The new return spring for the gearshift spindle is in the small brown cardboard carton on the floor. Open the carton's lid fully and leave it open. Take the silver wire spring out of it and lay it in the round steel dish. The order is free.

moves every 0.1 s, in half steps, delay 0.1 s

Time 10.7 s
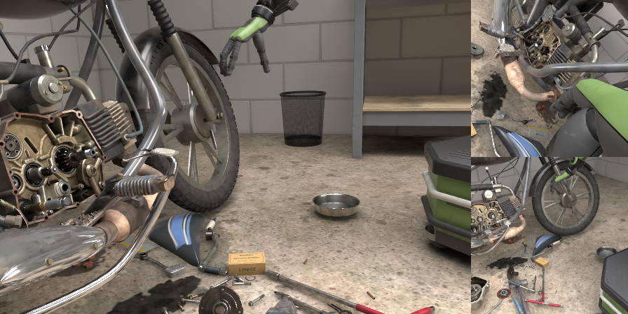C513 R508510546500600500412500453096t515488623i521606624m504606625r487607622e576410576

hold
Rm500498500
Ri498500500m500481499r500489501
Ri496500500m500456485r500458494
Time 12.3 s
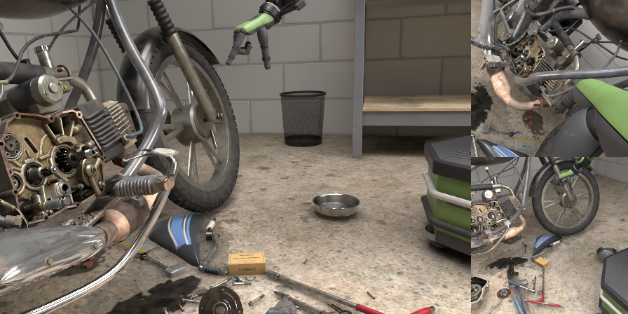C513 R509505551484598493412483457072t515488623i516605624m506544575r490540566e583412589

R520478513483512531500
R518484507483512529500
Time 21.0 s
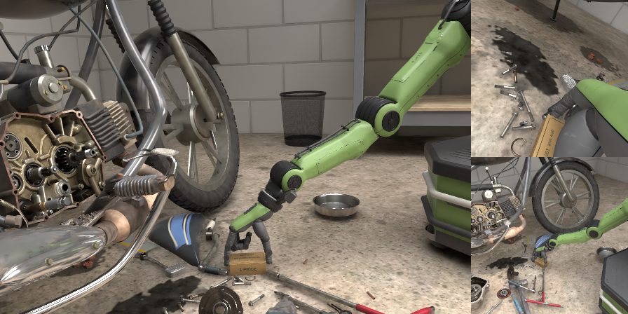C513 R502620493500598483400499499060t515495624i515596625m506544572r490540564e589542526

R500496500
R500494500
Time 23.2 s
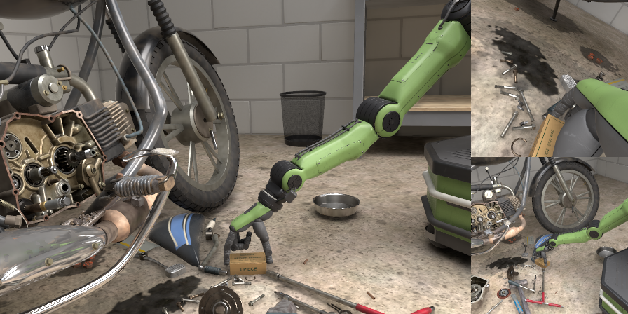C513 R502620493500599483400499499061t515494625i515597625m506544572r490540564e589543526

Rt500497499i500505500
Rt500495499i500508499m500500501r500500501
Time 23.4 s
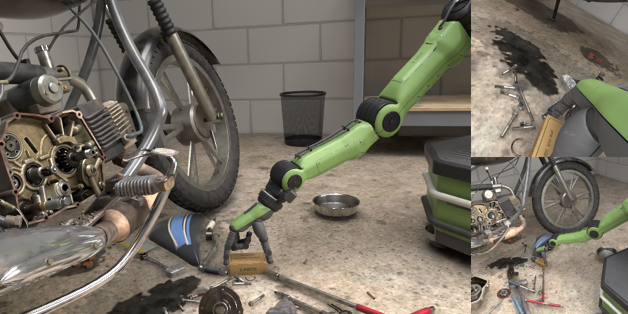C513 R502620493500599483400499499065t515492624i515600625m506544572r490540564e589543526

Rm500500502
Rr500500502
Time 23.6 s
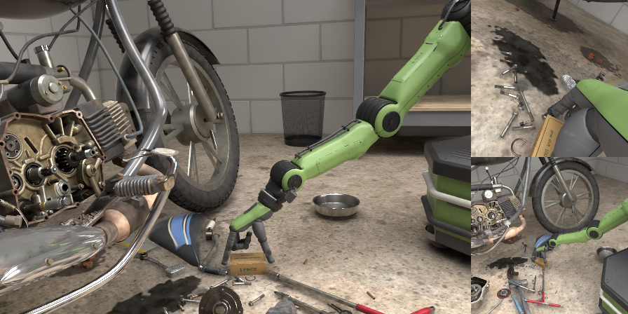C513 R502620493500599483400499499070t515489623i515604624m506544573r490540565e589543526

hold
hold
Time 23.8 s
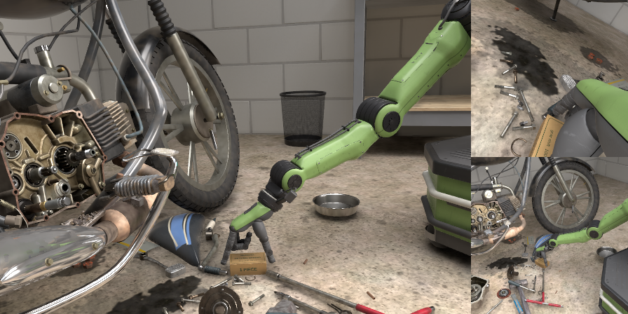C513 R502620493500599483400499499071t515488623i515604624m506544574r490540566e589543526

Rt500499500
hold
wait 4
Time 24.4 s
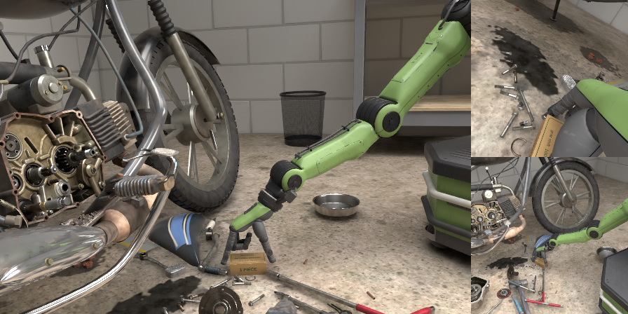C513 R502620493500599483400499499072t515488623i515604624m506544574r490540566e589543526

R500498500
hold
hold
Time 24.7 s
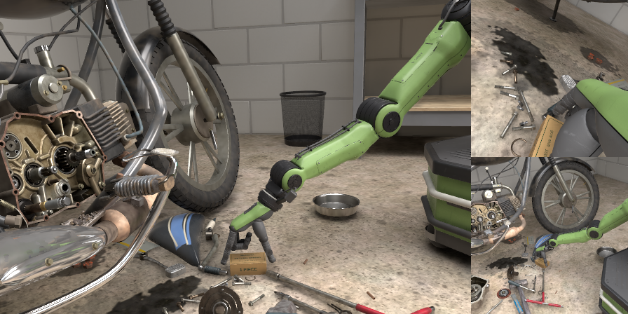C513 R502620493499598483400499499072t515488623i515604624m506544574r490540566e590543526

hold
R500502500
hold
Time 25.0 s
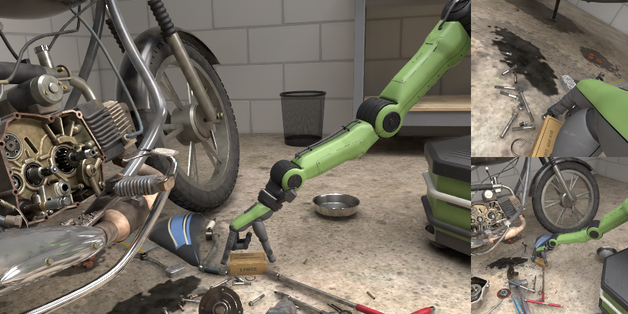C513 R502620493500599483400499499072t515488623i515604624m506544574r490540566e590543526

hold
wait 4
Rt500510501i500492501
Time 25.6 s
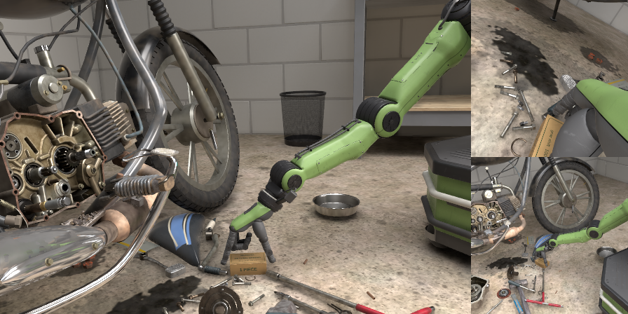C513 R502620493500599483400499499072t515488623i515604624m506544574r490540566e589542526

Rt500514501i500488501
Rt500514501i500488500
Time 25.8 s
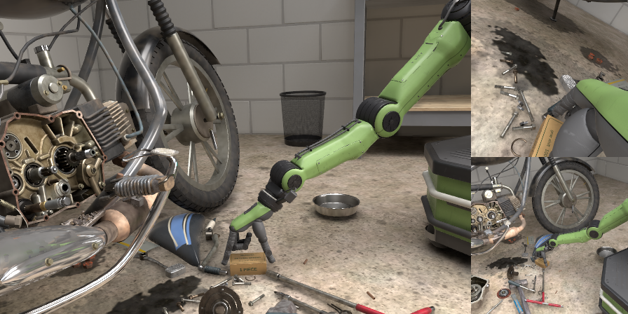C513 R502620493500598483400499499062t515494624i515597626m506544574r490540566e589542526

Rt500499501i500504499r500500499
Ri500505500m500500499
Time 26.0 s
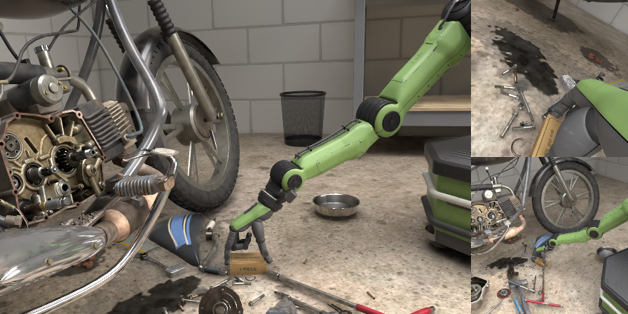C513 R502620493500599483400500499059t515496625i515596625m506544574r490540566e589542526

hold
R500498500t500502500i500497501r500500499
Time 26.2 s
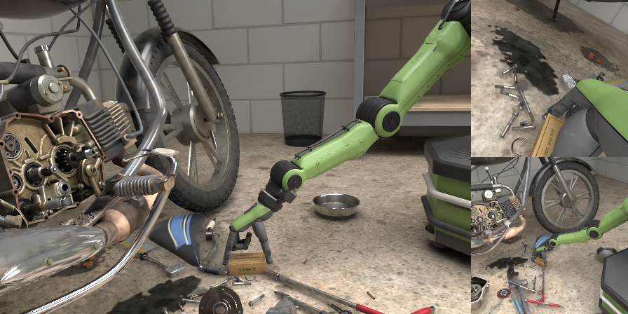C513 R502620493500599483400500499064t515494625i515601625m506544573r490540565e589542526

Rm500500499
Rt500506500i500495500m500500501r500500501
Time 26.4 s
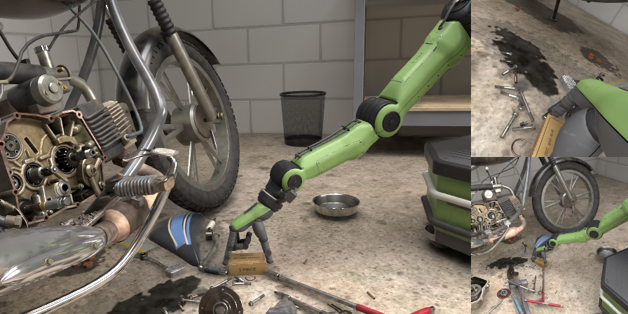C513 R502620493500598483400499499062t515495625i515599626m506544573r490540565e589543526

Rt500501500i500497500
Rt500499500i500503499r500500501
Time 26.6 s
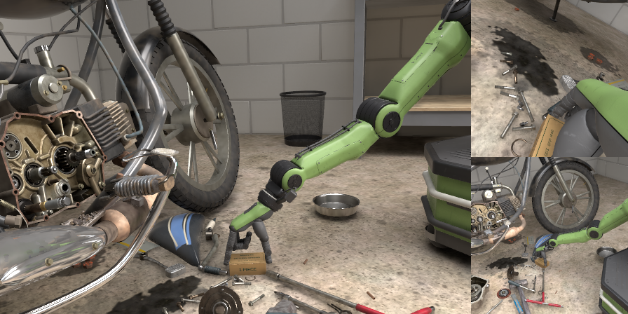C513 R502620493500598483400499499059t515496625i515597626m506544573r490540565e590543526

Rm500500499r500500499
Rt500502500i500500501
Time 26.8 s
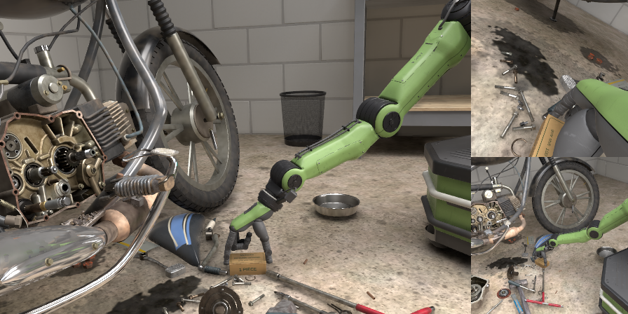C513 R502620493500598483400499499061t515495625i515599625m506544574r490540566e590543526

hold
R500498500i500496500m500500501r500500501
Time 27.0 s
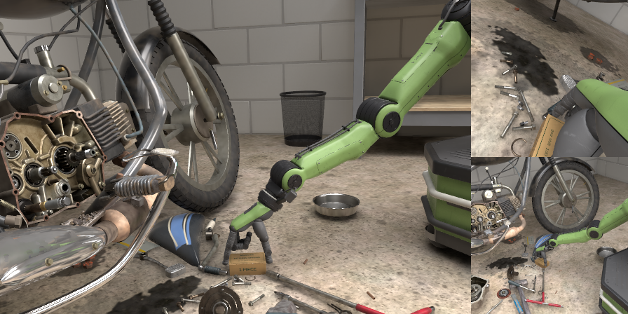C513 R502620493500599483400499499060t515497625i515599626m506544573r490540565e590543526

R500494500t500499500i500496500
R502492500t500501500i500503499
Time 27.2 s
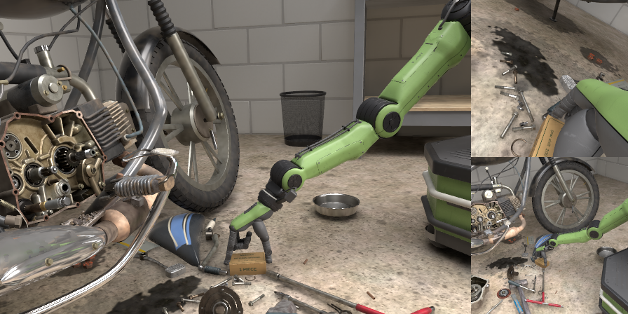C513 R502620493499599483400499499060t515495624i515595627m506544574r490540566e590543526

R502492500m500500499r500500499
R500492500502500500500
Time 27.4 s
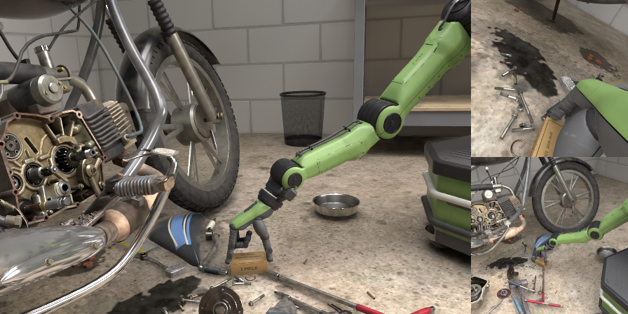C513 R502619493499599483400499499060t515495624i515596626m506544574r490540566e591544527

R500492500
Rt500502500
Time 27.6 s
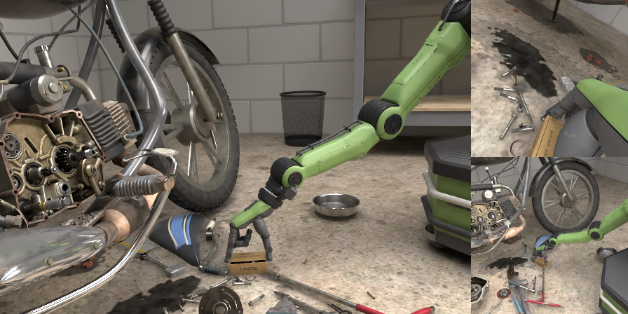C513 R502618493500599483400499499060t515496624i515597626m506544573r490540565e591544527

R500498500500500500500
hold
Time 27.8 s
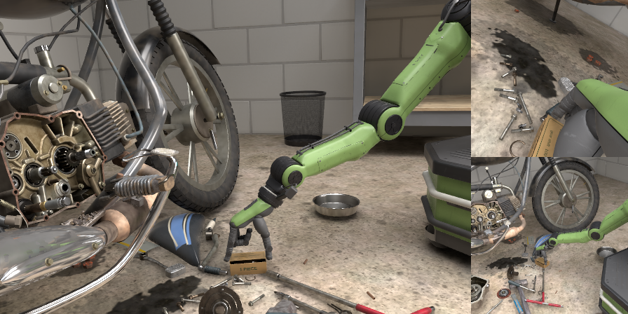C513 R502618493500599483400499499059t515496624i515598626m506544573r490540565e591545527

Rm500500499
R500498500t500502501
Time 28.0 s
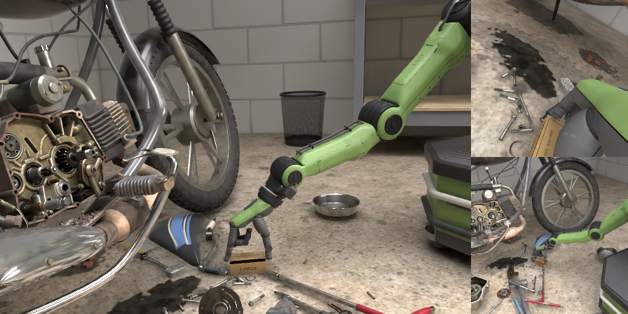C513 R502618493500599483400499499059t515497624i515598626m506544573r490540565e591545527

R500494502
R500490504502500500500
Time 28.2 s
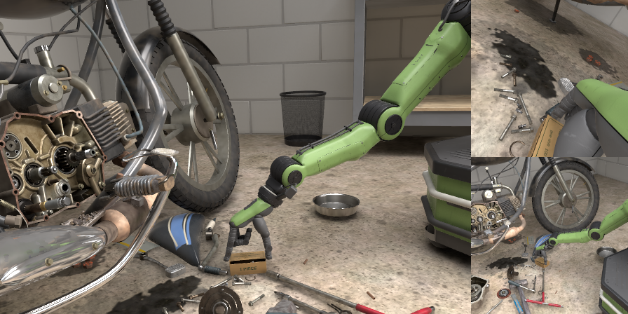C513 R502617493500599483400499499059t515497624i515598626m506544572r490540565e591545527

R500486504
R500486506
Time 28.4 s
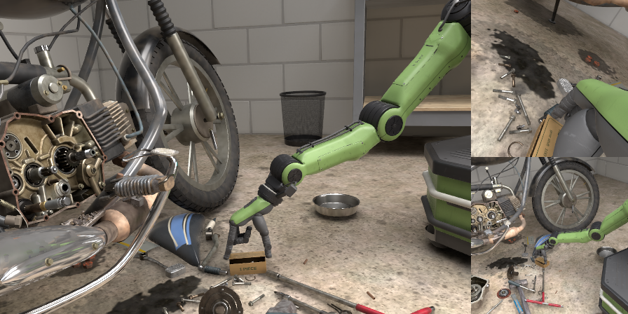C513 R502616494500599484400499499059t515497625i515598626m506544572r490540565e592546528

R500486506502500500500
R500490504
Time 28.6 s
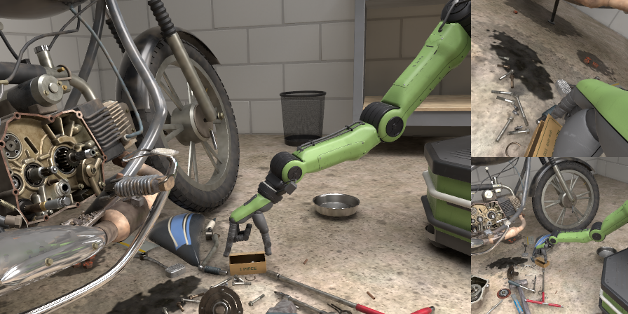C513 R502614494500599485400499499059t515497625i515598626m506544572r490540565e593546529

R500494502
Ri500502500
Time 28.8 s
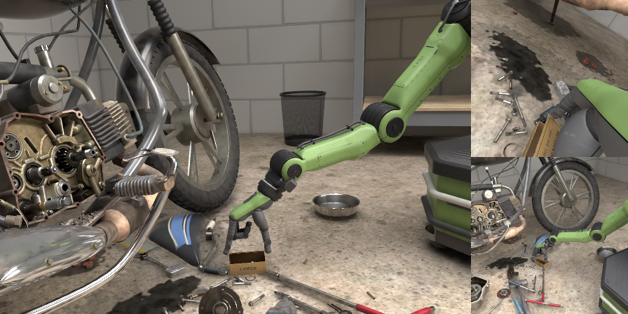C513 R502614494499599485400499499059t515497625i515598626m506544572r490540565e593547529

hold
hold
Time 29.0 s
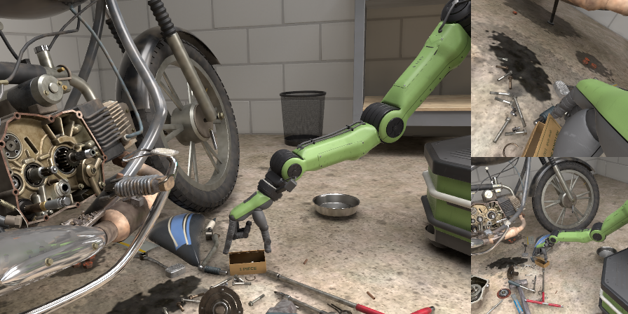C513 R502614495499599485400499499059t515497625i515599626m506544572r490540565e593547529

Rr500500499
R500502496t500499500m500500501r500501500
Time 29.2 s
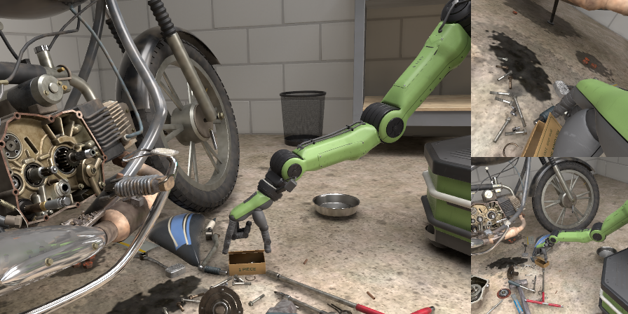C513 R502614495500599485400499499059t515498625i515600625m506544572r490540565e593547529

R500504488498500500500t500496500i500501500m500500502r500500501
R503506480496500500500t500495500r500500502
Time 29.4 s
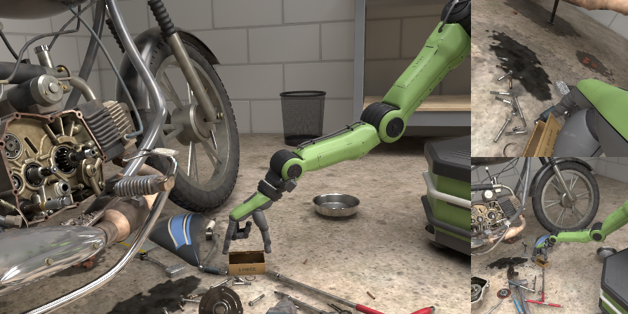C513 R502614494500599485400499499060t515497625i515600625m506544572r490541564e593547529

R503508476494500500500m500500502
R503510478
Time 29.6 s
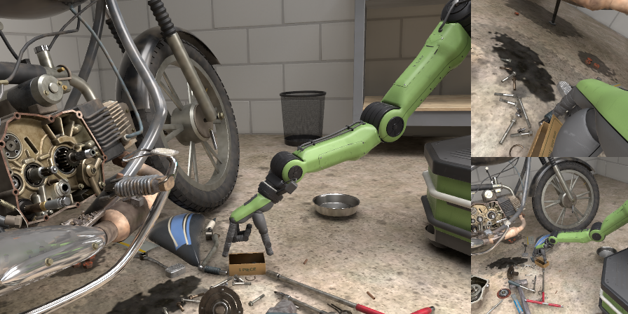C513 R503615492500599483400499499064t515493625i515601625m506544574r490540566e593546528

R501508484
hold
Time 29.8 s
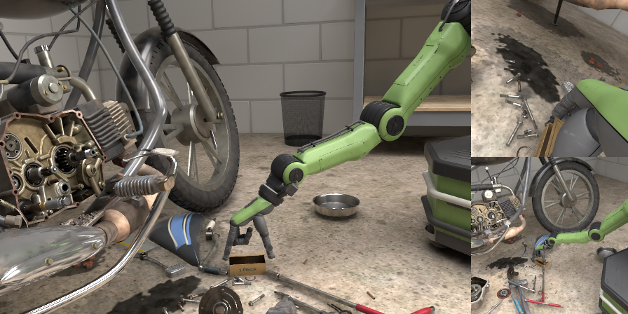C513 R503616490500598482400500499064t515493625i515601625m506544574r490540566e592545526

hold
R500498500
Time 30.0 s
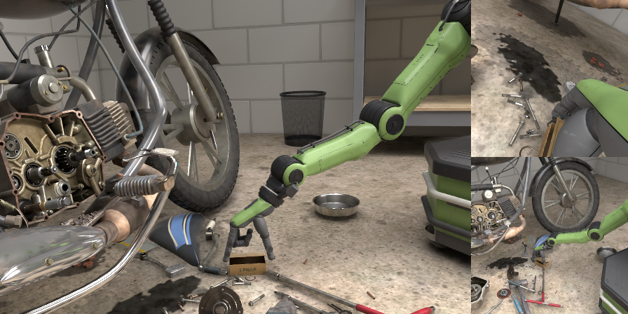C513 R503616489500598481400500499065t515493625i515601625m506544574r490540566e591544526

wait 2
Rt500504500i500497500
R500500502t500511500i500489500
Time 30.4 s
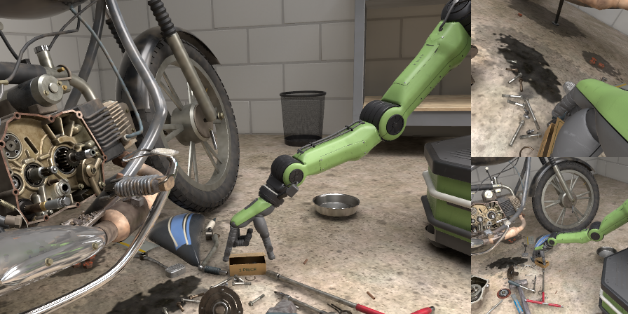C513 R503616489500598481400500499064t515493625i515601625m506544574r490540566e592545526

Rt499511500i500489500
R500500502t500510500i500489500
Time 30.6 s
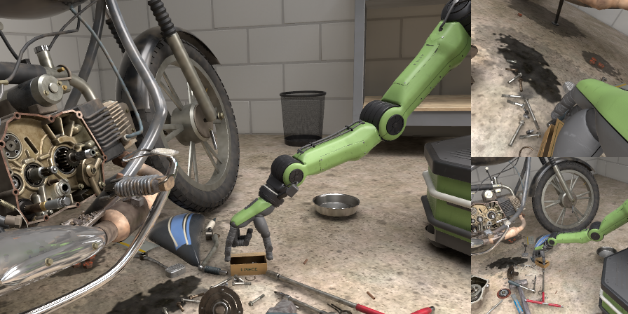C513 R503616489500598482400500499054t516500625i515593626m506544574r490540566e592545526

Rt500510500i500489500
R500500502t500510500i500489500
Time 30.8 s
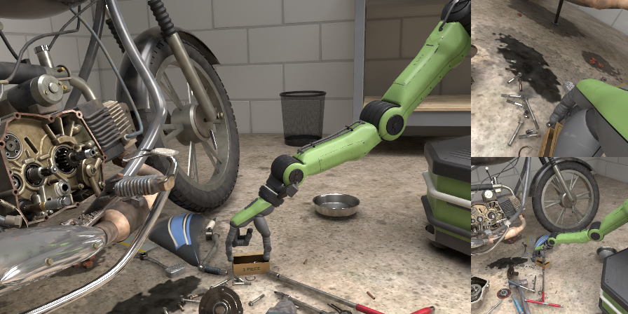C513 R503616490500598482400500499043t515507625i515586626m506544574r490540566e592545526

R500500502t500510500i500489500
R500500502t500509500i500488500
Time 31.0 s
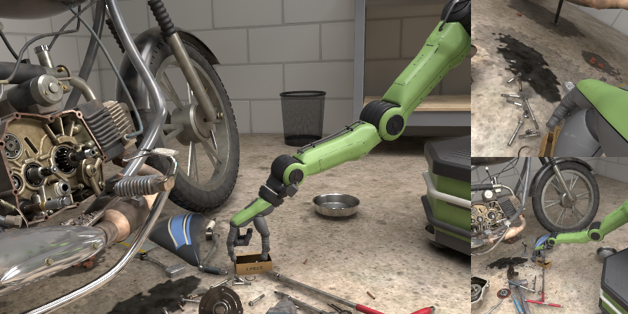C513 R503616490500598482400500499035t515512625i515580626m506544574r490540566e592545526

R500500504t500509500i500488500
R500498506t500509500i500487500
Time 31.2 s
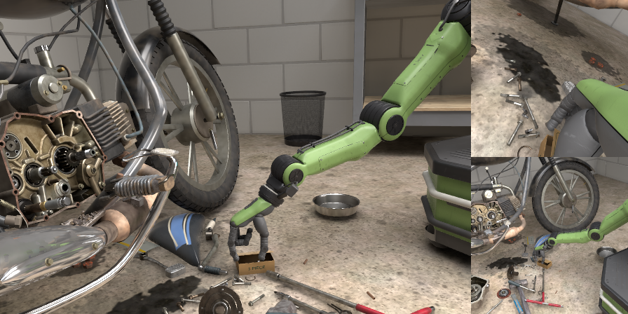C513 R503616490500598482400500499027t515517625i515574626m506544574r490540566e592545526

R500492508502500500500t500510500i500493500
R500486510t500505499i500497499
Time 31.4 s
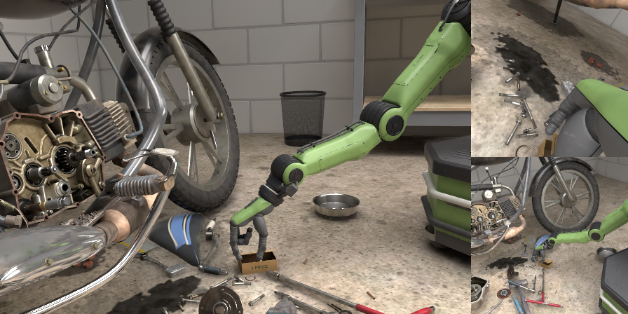C513 R503615491500598482400500499016t515524625i515565626m506544574r490540566e592545527

R500480512502500500500t500506498i501493498m500500499r500500499
R501478514504500500500t500503500i500498500m500499500r501500500
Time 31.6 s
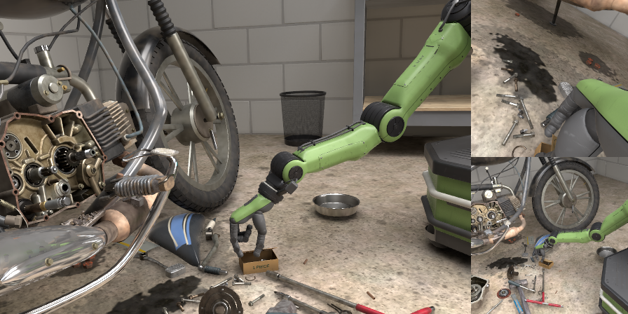C513 R503614492500599483400499499012t515527624i516564625m506544574r490540566e593547528

R501476520506500500500t500502500i500498500m500500499r501500500
R501476530508500500500t500507499i500495499m500500498r500500498
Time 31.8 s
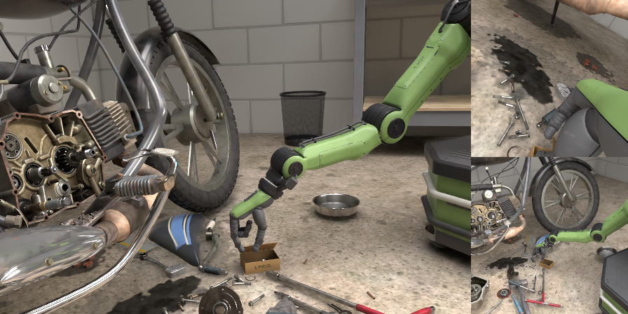C513 R503611494500599485400499499009t515529624i516562625m506543574r491540566e594548530

R499478536508500500500t500502500i499500500m500501500r499500500
R499482540508500500500t500503499i500497499m500500501
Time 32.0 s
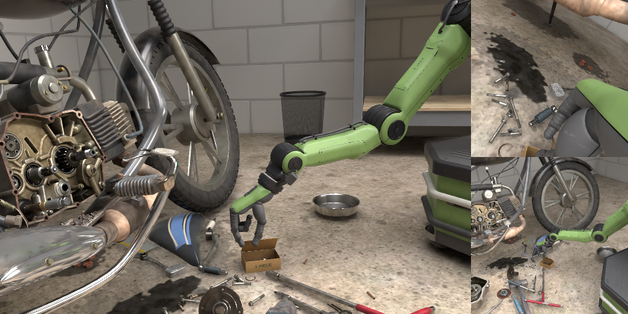C513 R503609498499599488400499499004t515533623i516559625m506544573r490540565e595549532

R500492544510500500500t500506498i501494498m500500499r500500499
R498500546510500500500t500499501i500502501m500500501r500500501
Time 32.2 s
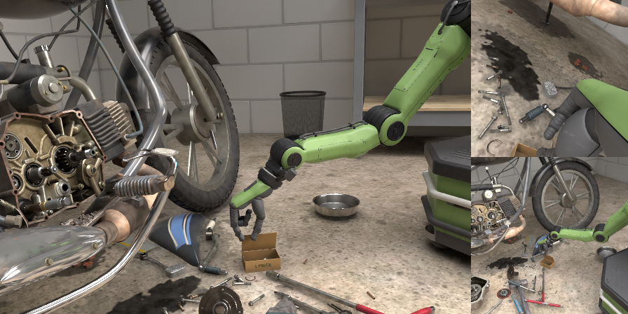C513 R503608501499600490400499499004t515533624i516559625m506544574r490540565e595549533

R498510544508500500500
R501514540508500500500
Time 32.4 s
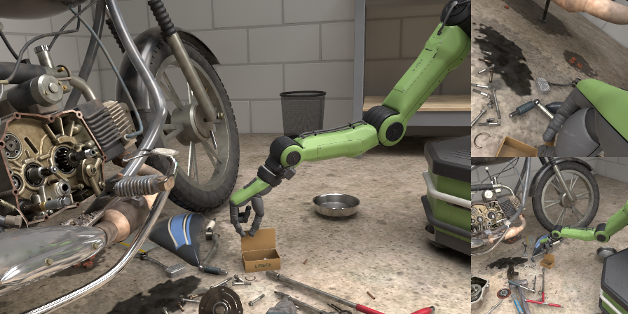C513 R502608507499600494400499499004t515533624i516560625m506544574r490540566e596550537

R501518536506500500500
R499518528504500500500
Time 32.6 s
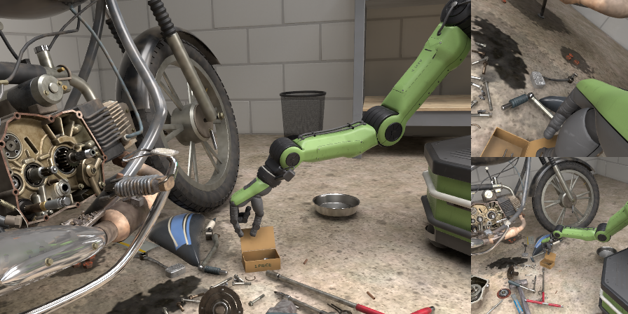C513 R503610511499600496400499499007t515531625i516562626m506544574r490540566e596550539

R499516520504500500500
R500510512
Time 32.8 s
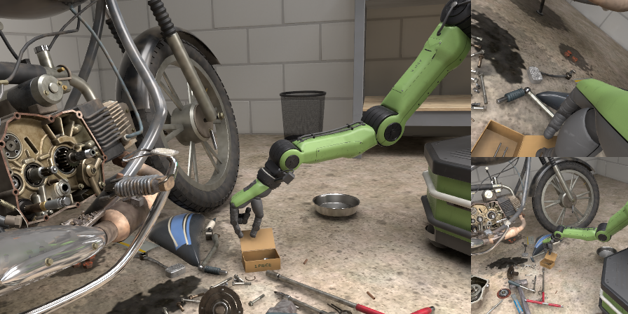C513 R502612513499600497400499499007t515531625i516562626m506544574r490540566e596550539

hold
R500494500
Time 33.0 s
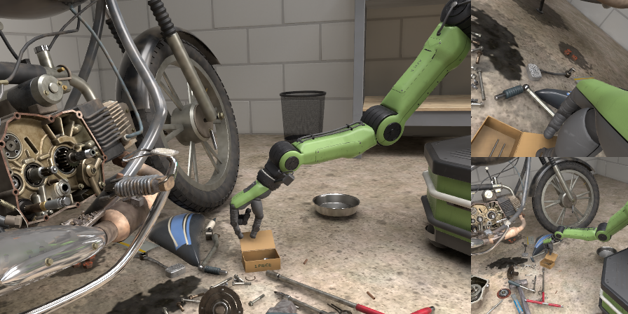C513 R502613514499600498400499499007t515531625i516562626m506544574r490540566e596550539

R500480496
R500472492
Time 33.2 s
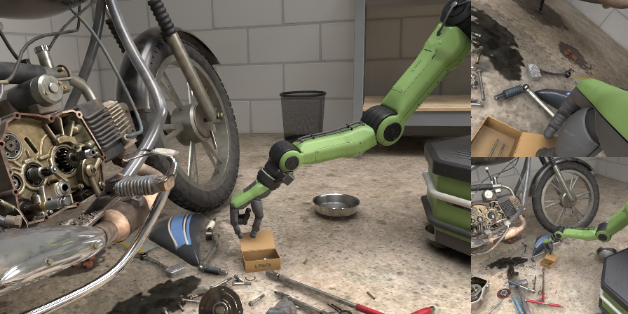C513 R502611513499600498400499499007t515531625i516562626m506544575r490540566e596550540

R500480494
hold
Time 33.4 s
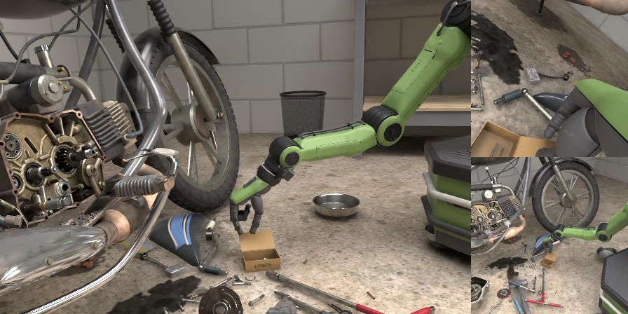C513 R502609513499600498400499499007t515531625i516562626m506544574r490540566e596551540

R500500498
hold
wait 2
